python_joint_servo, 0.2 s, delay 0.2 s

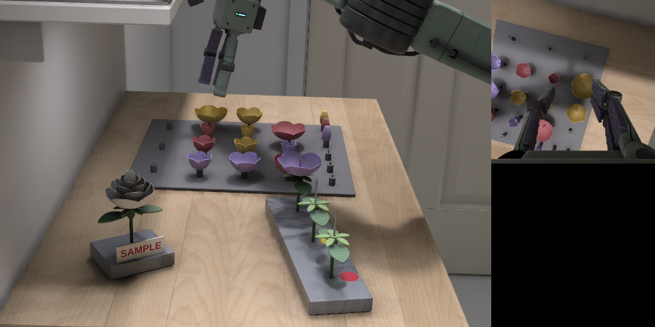R joints -27 113 83 92 81 95 -79, 758 -179 948, 23 8 -97, 23 -97 -3, 63. Torso joints 574. Base. Camera 702 1134 1327, 0 -93 -37, -100 -1 3
arm.servo_j([-0.470, 1.967, 1.445, 1.601, 1.411, 1.659, -1.381])
arm.gripper.move(0.063)
torso.move(0.574)
base.move(0.000, 0.000, 0.000)

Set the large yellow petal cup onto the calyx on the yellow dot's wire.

arm.servo_j([-0.415, 1.944, 1.499, 1.591, 1.458, 1.614, -1.477])
